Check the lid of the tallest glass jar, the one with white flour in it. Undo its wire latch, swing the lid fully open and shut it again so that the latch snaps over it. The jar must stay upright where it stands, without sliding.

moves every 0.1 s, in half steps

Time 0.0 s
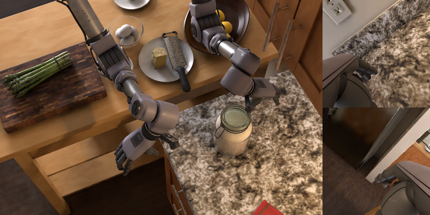C562 R472855385501600499412500452096t515488623i526605624m505606625r484606622l460602603e449830464 L572855433502600496407500462096t515512623i526395624m505394625r484394622l460398603e528835501

hold
Lm500502500
Lm500519499r501511501l501502501
Lm500544485r504542494l505524507
Lm500555462r505563467l511553495
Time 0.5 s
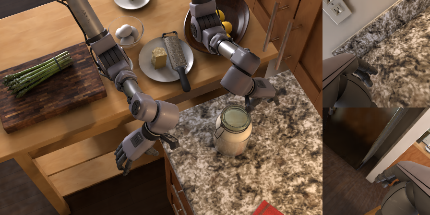C562 R472855385501600499412500452096t515488623i526605624m505606625r484606622l460602603e449830464 L572855433502600496407500462086t515512623i526395624m505427618r486422620l463412609e528835501

Li500501500m500542456r504551447l512560467
Lm500518468r501523457l507539454
Lr500504479l502511465
Li500499500m500501494r500501493l499499485
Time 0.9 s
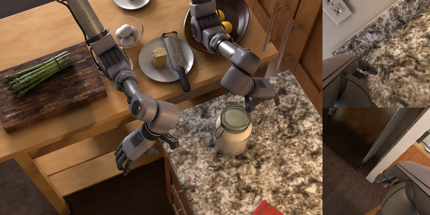C562 R472855385501600499412500452096t515488623i526605624m505606625r484606622l460602603e449830464 L572855433502600496407500462071t515512623i526396625m505456578r489460571l473463564e528835501

Lm500500496r500500495l500499494
R500494500 L500494500l500500496
R500480500e500482500 L500480500e500482500
R500464500e500464500 L500464500e500464500
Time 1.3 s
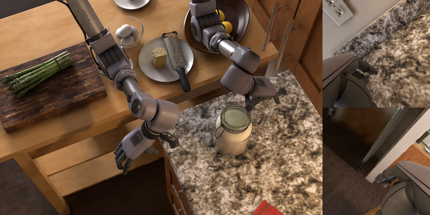C562 R471852385501600499412500452096t515488623i526605624m505606625r484606622l460602603e449829464 L572852433502600496407500462072t515512623i526395625m505456575r489460567l473462560e528834501

R501454498e500454500 L501454498e500454500
R500456500e500456500 L500456500e500456500
R500466500e499460502 L500466500e499460502
R500480500e499474502 L500480500e499474502
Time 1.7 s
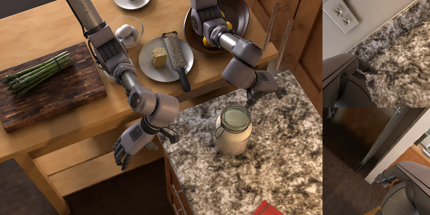C562 R472844384501600499412500452096t515488623i526605624m505606625r484606622l460602603e449820464 L572844433502600496407500462072t515512623i526395625m505456575r489460567l473463559e528825501

hold
hold
hold
R500498500 L500498500
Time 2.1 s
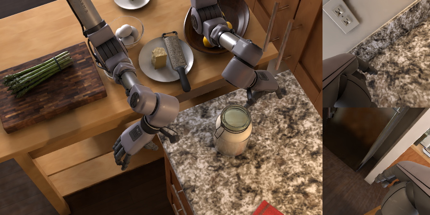C562 R472844384501600499412500452096t515488623i526605624m505606625r484606622l460602603e449819464 L572844433502600496407500462072t515512623i526395625m505456575r489460567l473463559e528824501

hold
B496497498
B487489495
B476480490
